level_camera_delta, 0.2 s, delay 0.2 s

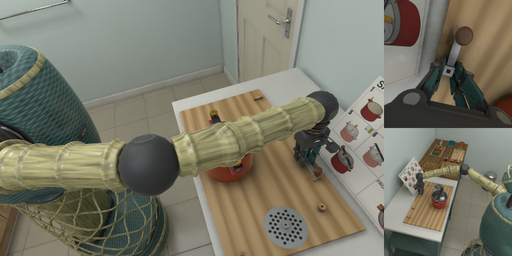R 271 712 491, 0 100 1, -97 0 -25, 22. Camera 747, -11 72 69, 99 16 0

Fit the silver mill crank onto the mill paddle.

R478428503499515500479
